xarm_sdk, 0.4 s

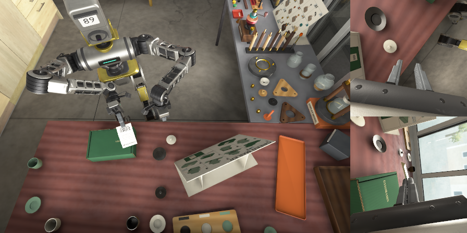R 476 -23 186, 94 8 -34, 34 0 94, 0. L 487 187 172, 0 1 -100, -100 0 0, 30. Base. Camera 934 123 1014, -44 13 -89, 32 95 -3
right.set_servo_cartesian([476.0, -22.6, 185.6, 109.9, -1.9, 94.5])
right.set_gripper_position(0)
left.set_servo_cartesian([486.8, 187.0, 171.6, 180.0, 0.3, -90.1])
left.set_gripper_position(229)
base.move(0.0, 0.0, 0.0)

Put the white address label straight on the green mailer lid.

right.set_servo_cartesian([475.8, -22.1, 185.8, 109.8, -1.8, 94.4])
right.set_gripper_position(2)
left.set_servo_cartesian([485.9, 187.8, 171.8, 180.1, 0.2, -90.1])
base.move(-5.1, 0.2, -8.7)
